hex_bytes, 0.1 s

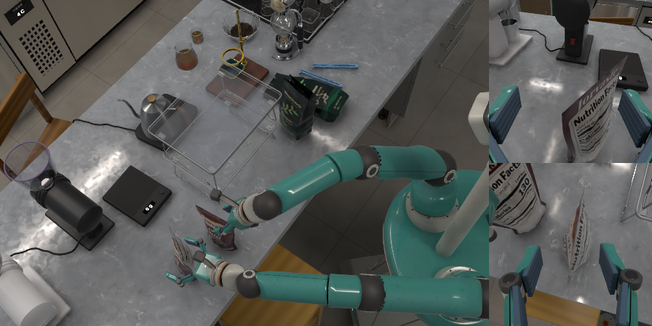R -170 1355 588, -55 81 20, 34 0 94, 60. L -296 1360 486, -87 26 42, 43 0 90, 96. Camera 1572, -7 87 49, 100 8 0

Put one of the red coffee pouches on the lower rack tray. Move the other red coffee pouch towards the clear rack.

7FF80283180080080060B7DF81481E7FC7FA804000
